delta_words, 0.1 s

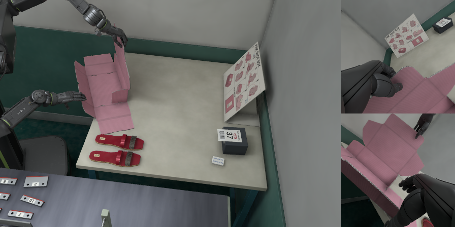R -423 1148 1187, 41 87 28, 79 -49 38, 81, tips 12 -12 103, 18 91 103, 3 92 104, -10 92 101, -24 89 85. L -204 914 1361, 9 100 2, -96 9 -26, 0, tips 14 -47 101, 18 -57 105, 3 -56 105, -11 -57 102, -25 -56 92. Base. Camera 2045, 4 71 70, 100 -6 0

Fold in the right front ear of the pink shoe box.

R right 4 down 2 near 3 ccw 1t500502501i500499500m500499500r500498501l500499501 L down 3 near 1 tipaway 0t502485491i500511497m501511496r500501500l500500500 B500500500
